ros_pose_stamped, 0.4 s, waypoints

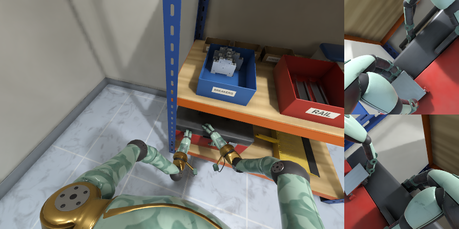R 488 -38 250, 50 46 -73, 53 50 68, 81, tips 13 -10 103, 18 88 105, 4 89 106. L 453 50 223, 73 4 -68, -68 -4 -74, 39, tips 14 -20 104, 18 -73 105, 4 -72 105. Camera 116 23 866, 57 19 -80, 32 -95 0
right_pose: {position: {x: 0.4884, y: -0.0376, z: 0.2504}, orientation: {x: 0.369, y: 0.854, z: 0.336, w: 0.147}}
right_gripper: {position: 0.0806}
right_thumb: {thumb_x: 0.0129, thumb_y: -0.0105, thumb_z: 0.1032}
right_index: {index_x: 0.0179, index_y: 0.0878, index_z: 0.1047}
right_middle: {middle_x: 0.0036, middle_y: 0.0887, middle_z: 0.1055}
left_pose: {position: {x: 0.4533, y: 0.0499, z: 0.2226}, orientation: {x: -0.666, y: 0.629, z: -0.276, w: 0.292}}
left_gripper: {position: 0.0395}
left_thumb: {thumb_x: 0.0136, thumb_y: -0.0201, thumb_z: 0.1040}
left_index: {index_x: 0.0177, index_y: -0.0726, index_z: 0.1051}
left_middle: {middle_x: 0.0036, middle_y: -0.0718, middle_z: 0.1051}

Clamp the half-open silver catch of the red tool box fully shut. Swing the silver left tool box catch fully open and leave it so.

right_pose: {position: {x: 0.4859, y: -0.0389, z: 0.2380}, orientation: {x: 0.374, y: 0.861, z: 0.316, w: 0.136}}
right_gripper: {position: 0.0718}
right_thumb: {thumb_x: 0.0126, thumb_y: -0.0103, thumb_z: 0.1033}
right_index: {index_x: 0.0168, index_y: 0.0739, index_z: 0.1076}
right_middle: {middle_x: 0.0036, middle_y: 0.0706, middle_z: 0.1065}
left_pose: {position: {x: 0.4425, y: 0.0496, z: 0.2077}, orientation: {x: -0.667, y: 0.632, z: -0.270, w: 0.286}}
left_gripper: {position: 0.0574}
left_thumb: {thumb_x: 0.0131, thumb_y: -0.0049, thumb_z: 0.1046}
left_index: {index_x: 0.0177, index_y: -0.0746, index_z: 0.1057}
left_middle: {middle_x: 0.0036, middle_y: -0.0741, middle_z: 0.1050}
